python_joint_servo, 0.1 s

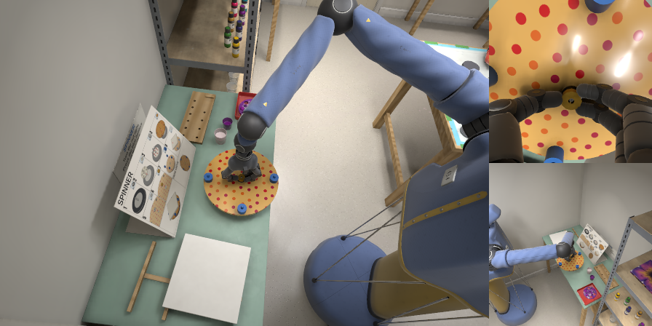R joints 104 14 -121 98 -61 10 -41, 759 9 66, 0 0 -100, -84 -55 0, 18, tips 0 -22 158, 15 18 159, -15 18 160. Torso joints 700. Base. Camera 599 550 1114, 14 -50 -85, -93 -37 6
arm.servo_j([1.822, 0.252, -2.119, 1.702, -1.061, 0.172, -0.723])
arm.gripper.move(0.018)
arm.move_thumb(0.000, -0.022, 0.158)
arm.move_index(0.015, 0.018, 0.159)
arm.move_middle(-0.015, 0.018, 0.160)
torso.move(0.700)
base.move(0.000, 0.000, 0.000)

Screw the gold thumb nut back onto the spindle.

arm.servo_j([1.784, 0.273, -2.061, 1.697, -1.119, 0.143, -0.299])
arm.gripper.move(0.003)
arm.move_thumb(0.000, -0.017, 0.155)
arm.move_index(0.015, 0.014, 0.157)
arm.move_middle(-0.015, 0.014, 0.157)
torso.move(0.699)
